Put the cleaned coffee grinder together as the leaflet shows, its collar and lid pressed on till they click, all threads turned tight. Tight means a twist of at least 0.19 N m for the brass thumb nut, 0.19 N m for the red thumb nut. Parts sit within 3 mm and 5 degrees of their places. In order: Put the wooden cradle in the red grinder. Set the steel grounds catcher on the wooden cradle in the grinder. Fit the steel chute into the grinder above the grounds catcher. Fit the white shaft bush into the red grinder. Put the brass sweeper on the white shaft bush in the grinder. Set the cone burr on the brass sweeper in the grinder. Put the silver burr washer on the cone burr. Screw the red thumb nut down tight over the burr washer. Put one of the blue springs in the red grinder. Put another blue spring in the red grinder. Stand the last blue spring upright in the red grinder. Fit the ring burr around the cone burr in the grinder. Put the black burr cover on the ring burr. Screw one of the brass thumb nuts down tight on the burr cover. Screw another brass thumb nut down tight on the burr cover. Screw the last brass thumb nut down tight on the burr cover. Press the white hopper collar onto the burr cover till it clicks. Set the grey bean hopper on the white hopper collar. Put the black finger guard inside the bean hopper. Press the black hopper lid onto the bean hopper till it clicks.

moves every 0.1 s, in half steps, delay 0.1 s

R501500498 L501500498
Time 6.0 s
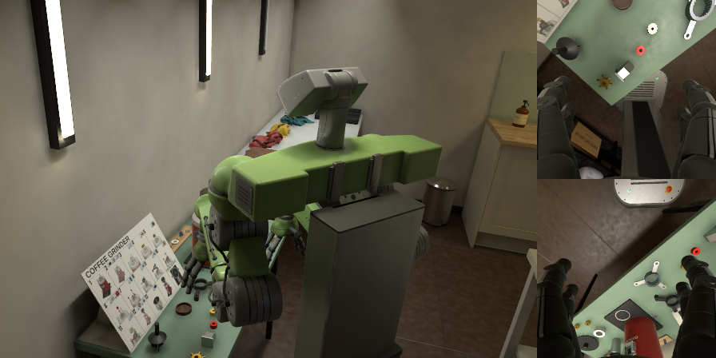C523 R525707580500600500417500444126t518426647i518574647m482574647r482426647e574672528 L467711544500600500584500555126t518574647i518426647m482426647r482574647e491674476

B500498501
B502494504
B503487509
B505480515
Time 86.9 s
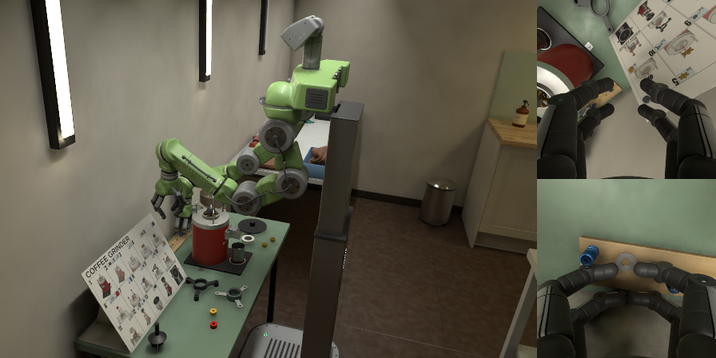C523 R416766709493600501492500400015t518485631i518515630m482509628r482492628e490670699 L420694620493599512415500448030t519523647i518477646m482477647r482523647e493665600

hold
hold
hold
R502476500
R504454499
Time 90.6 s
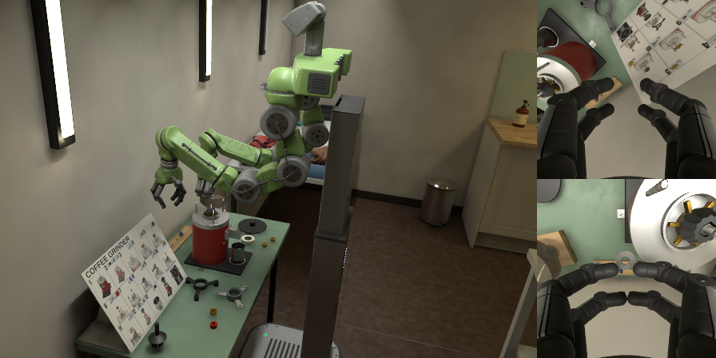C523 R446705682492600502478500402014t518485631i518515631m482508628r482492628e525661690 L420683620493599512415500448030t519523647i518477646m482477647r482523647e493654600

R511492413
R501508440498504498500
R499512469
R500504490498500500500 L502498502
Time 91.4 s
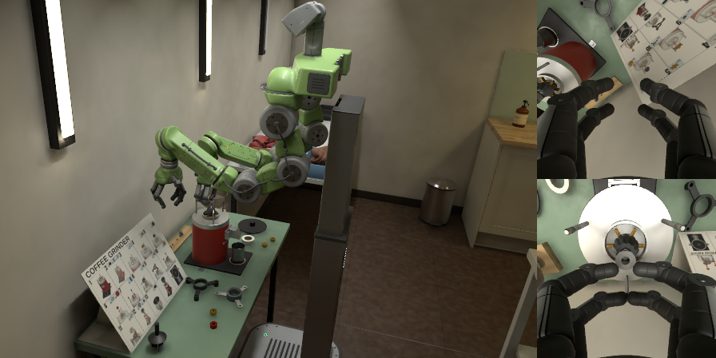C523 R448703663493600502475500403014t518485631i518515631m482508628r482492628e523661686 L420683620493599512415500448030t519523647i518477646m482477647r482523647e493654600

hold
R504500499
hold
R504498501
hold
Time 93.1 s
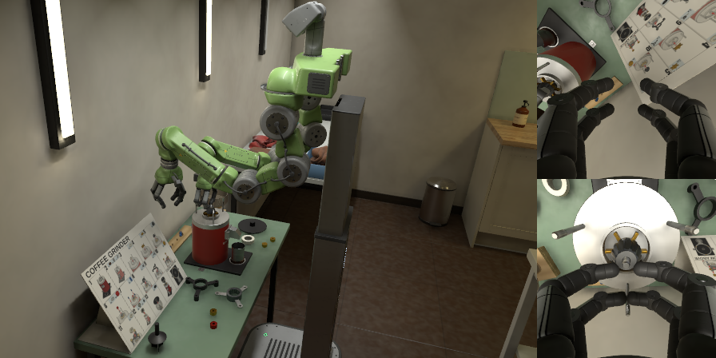C523 R448708663496600501475500403014t518485630i518515631m482508628r482492628e522662686 L420683620493599512415500448030t519523647i518477646m482477647r482523647e493654600

Rt500501499i500499499m500501500
Rt500499500i500501500m500500499r500499500
Rt500498500i500501500m500501499r500498500
Rt500497500i500502500m500502500r500497500
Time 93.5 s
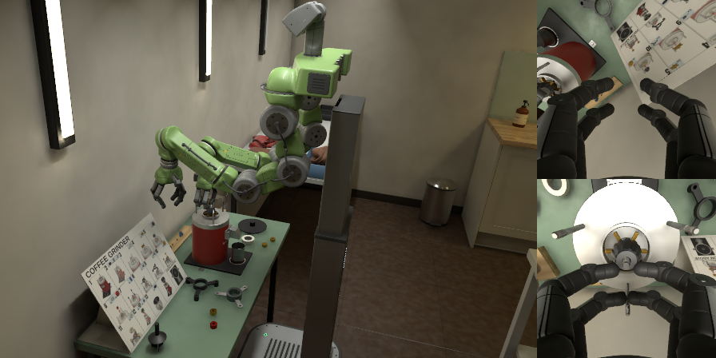C523 R448708663496600501475500403014t518485630i518516631m482508628r482492628e522662686 L420683620493599512415500448030t519523647i518477646m482477647r482523647e493654600

Rt500496500i500504500m500508501r500492501
Rt500498500i500502499m500508502r500492502
Rm500507502
Rr500496502
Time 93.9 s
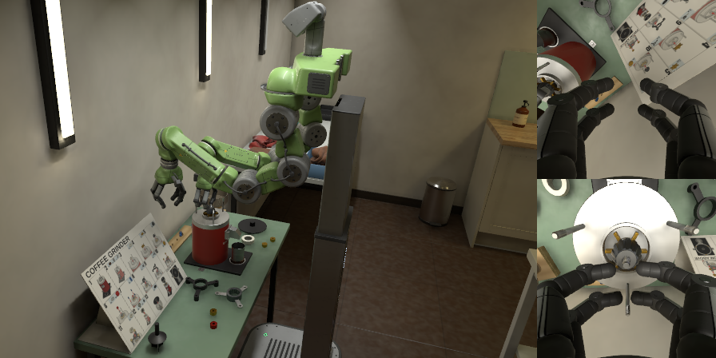C523 R448708663496600501475500403021t518481630i518519631m482514629r482486629e522662686 L420683620493599512415500448030t519523647i518477646m482477647r482523647e493654600

Rm500502501
R502494500t500499500i500502500m500503501r500497501 L502502498500498500500
R502474500 L502522481500488500500
R502454502 L504544462498476500500e516524490
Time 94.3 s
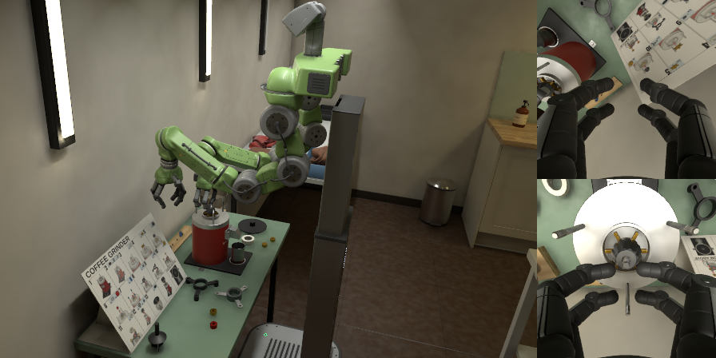C523 R448708663496600501475500403021t518481630i518519630m482518630r482482631e522662686 L420683620493599512415500448030t519523647i518477646m482477647r482523647e493654600

R503452514 L505570441498466498500e527530485
R503464532500500502500m500501500 L506586429498458498500e531536485
R502492563 L507596424498452498500
R501514592503498503500 L507594424498452498500
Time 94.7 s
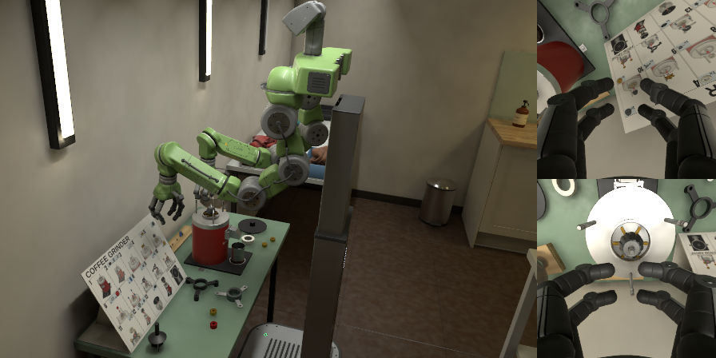C523 R448699666495600501475500403023t518481630i518520631m482519631r482480631e522659686 L420696608492599509429500430030t519523647i518477646m482477647r482523647e498660597

R499528611503498505500 L510594426498452498500
R499532619501500506500 L516596427498452498500
R497534622502500508500 L526596426498448498500
R497538620504500507500 L534594426498446498500
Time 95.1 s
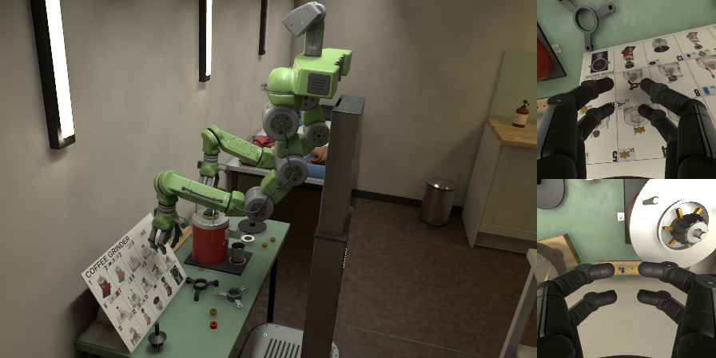C523 R447704688492600501476499403024t518480630i518520631m482520631r482480631e526662691 L422716593491599505457501410030t519523647i518477646m482477647r482523647e503668595

R499540619506500509500 L547590428498446498500
R501538619505500511500 L558586431498444498500
R506538618505500513500 L571580434498442500500
R514536614506502515500 L580570437496442501500
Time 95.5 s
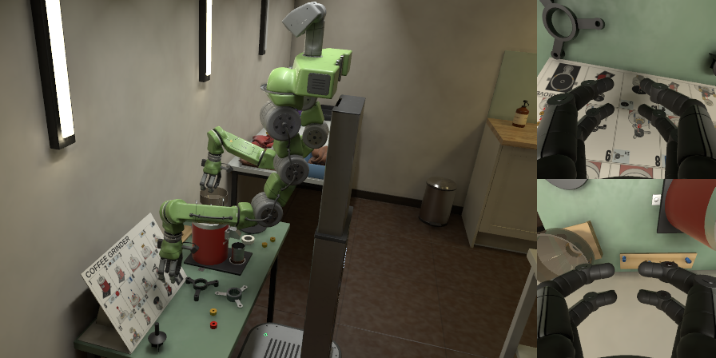C523 R446712712486599503476499403024t518480630i518520631m482520631r482480631e529665694 L431736578492600501494501400030t519523647i518477646m482477647r482523647e511672595

R519528592506502517500 L591560440497442503500
R521516567506502515500e526500496 L599552440497440503500
R514508536e518496496 L604544443497436505500
R507502513e508498498 L602534446495436505500
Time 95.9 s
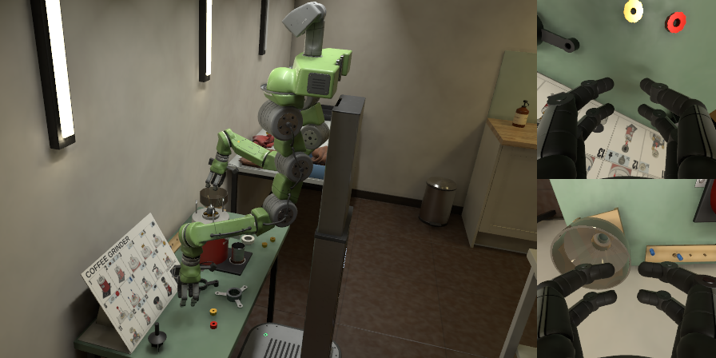C523 R449718732476597505475499403024t518480630i518520631m482520631r482480631e533667695 L448749565491600497536501407030t519523647i518477646m482477647r482523647e522673600

R500502502502500502500 L588526455495446503500
L566516466494458501500
L537508481496476499500
hold
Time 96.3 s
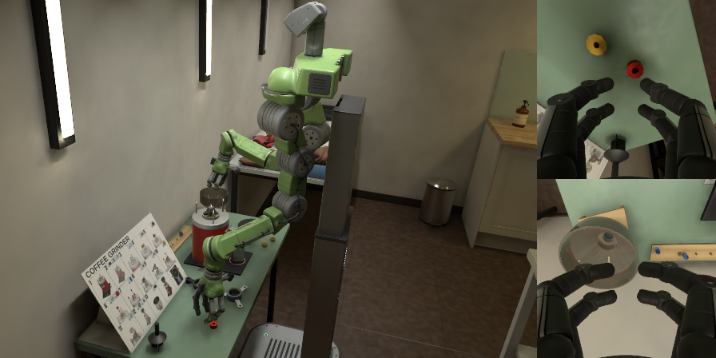C523 R450718734475597506475500403024t518480630i518520631m482520631r482480631e533667695 L466755555490599491569501427030t519523647i518477646m482477647r482523647e529673608

L503500497
hold
L502504500
L502520498
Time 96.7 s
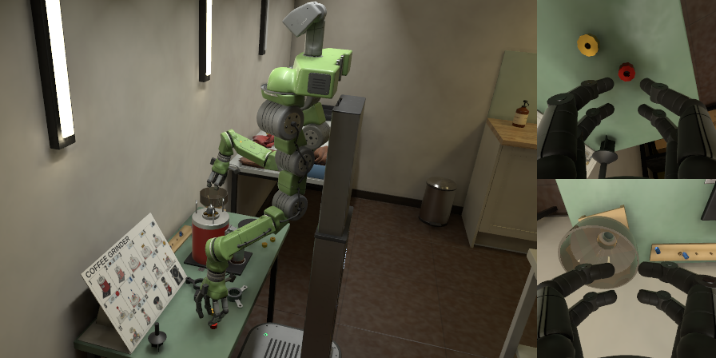C523 R449719734475597507475500403024t518480630i518520631m482520631r482480631e534667695 L467755554491599490571499430030t519523647i518477646m482477647r482523647e530673609

R502498500 L500536498500502502500
L500542498
L500538500
L502522498
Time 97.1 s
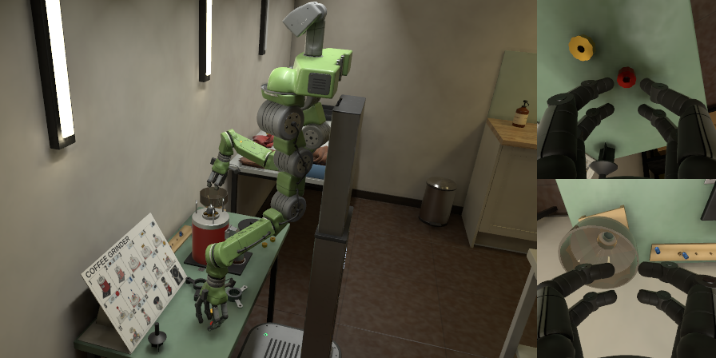C523 R450718734475597506475500403024t518480630i518520631m482520631r482480631e534667695 L467761554490599490571500429030t519523647i518477646m482477647r482523647e528673608

L502508500
hold
Lt500497500i500502500m500503500r500497500
Lt500495500i500505500m500505500r500495500
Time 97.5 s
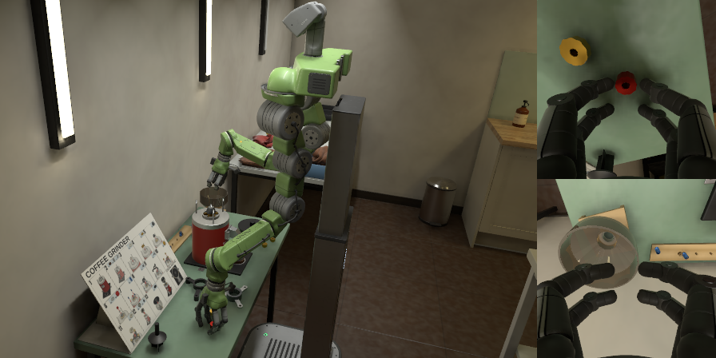C523 R450718734475597506475500403024t518480630i518520631m482520631r482480631e534667695 L467764554490599490571500429030t519523647i518477646m482477647r482523647e527674607

Lr500495500
Lt500495500i500505500m500505500r500495500
Lt500496500i500505500m500505500r500495500
Lt500496498i500505498m500505498r500495498
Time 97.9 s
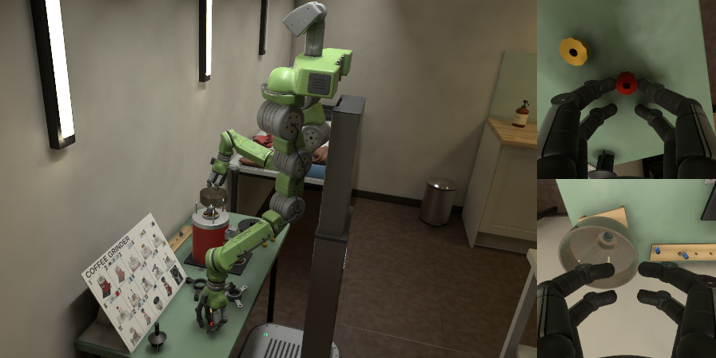C523 R450718734475597506475500403024t518480630i518520631m482520631r482480631e534667695 L467764554490599490571500429022t519519647i518481647m482481647r482518647e527674607

Lt500491496i500514495m500512495r500487495
Lt500485493i500522490m500519491r500481491
Lt500485494m500517492r500483492
Lt500484494i500523491m500512495r500488495
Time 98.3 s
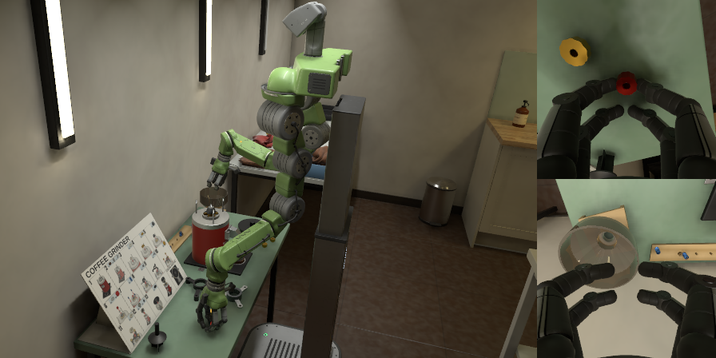C523 R450718734475597506475500403024t518480630i518520631m482520631r482480631e534667695 L467764554490599490571500429018t519517646i518483646m482493642r482507642e527674607

Lt500489497i500516495m500504499r500496499
Lt500493498i500510497m500499501r500501501
Li500511496
L500498502t500490496i500515494m500503498r500497498
L495482505500498500500t500489495i500517493m500506497r500494497
L482464510502494500500t500490496i500515494m500504498r500496498
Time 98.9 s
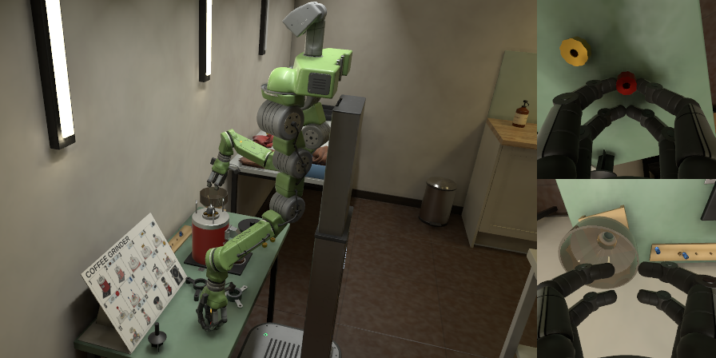C523 R450718734475597506475500403024t518480630i518520631m482520631r482480631e534667695 L467764554490599490571500429018t519517646i518483646m482493643r482507643e528674607

L454464531502484498500t500493498i500510497m500499501r500501501
L424474554503476497500i500511496m500501500r500499500
L406480573505472497500t500490497i500514495m500503499r500497499
L402476582505468497500t500488495i500516494m500506497r500494497
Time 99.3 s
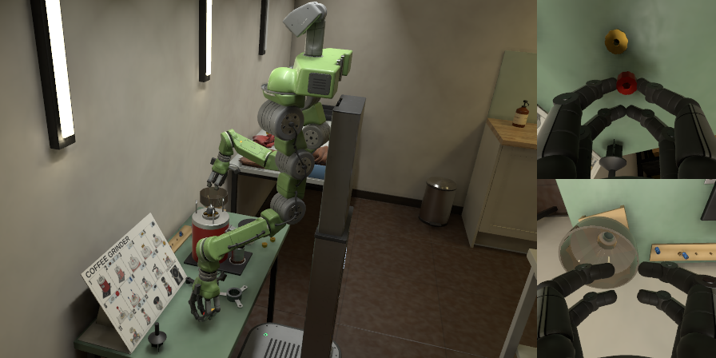C523 R450718734475597507475500403024t518480630i518520631m482520631r482480631e534667695 L458758560492599490578499437018t519517647i518483646m482493643r482507643e527674603

L406466591506466499500t500487495i500517493m500507497r500493497
L415454595504468501500i500518493m500507497r500493497
L431440600504470501500t500487494i500520492m500508496r500492496
L445428601504472499500i500519492
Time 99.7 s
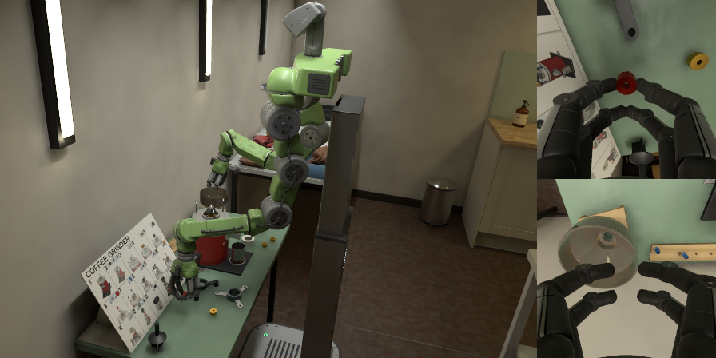C523 R449718733475597507475500403024t518480630i518520631m482520631r482480631e534667695 L439751579496599490590499456018t519516646i518483646m482494642r482506643e517675596

L462418601502474500500t500487495m500507497r500493497
L474412602502476500500i500520492m500508497
L490410601500478500500t500486494i500522490m500510495r500490495
L502408600500480500500i500522491
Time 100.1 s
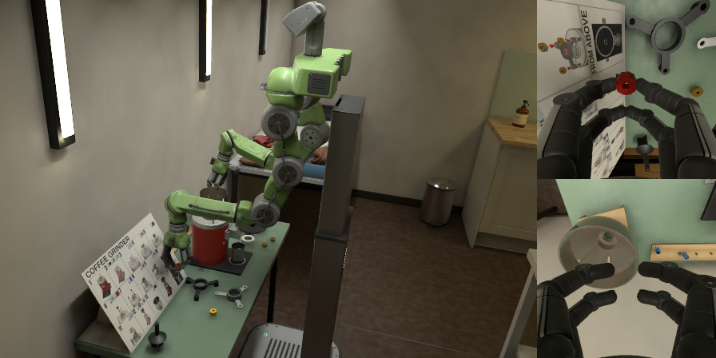C523 R449718734475597507475500403024t518480630i518520631m482520631r482480631e534667695 L430735600498599490597500474018t519516646i518483646m482494642r482506643e508673597

L515408599500482500500i500520491m500508496r500491495
L525408599500482500500i500520492r500492496
L531412600500482498500
L536418603500482498500
